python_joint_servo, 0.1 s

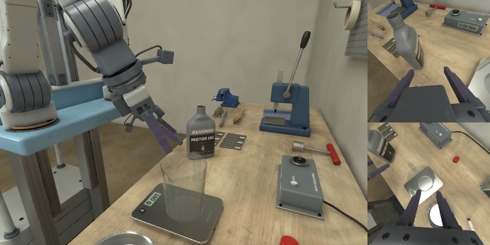R joints 13 19 112 35 47 99, 706 -177 255, 21 38 -90, 72 -68 -12, 40. L joints -46 33 141 98 -46 -15, 591 109 138, 50 51 -70, 65 -75 -8, 80. Torso joints 819. Camera 917 -527 438, -40 86 -33, 91 42 -1
right.servo_j([0.223, 0.333, 1.950, 0.606, 0.825, 1.721])
right.gripper.move(0.040)
left.servo_j([-0.811, 0.578, 2.457, 1.712, -0.801, -0.265])
left.gripper.move(0.080)
torso.move(0.819)

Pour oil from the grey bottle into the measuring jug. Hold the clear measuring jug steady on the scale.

right.servo_j([0.146, 0.410, 1.898, 0.533, 0.748, 1.837])
left.servo_j([-0.901, 0.833, 2.386, 1.839, -1.073, 0.024])
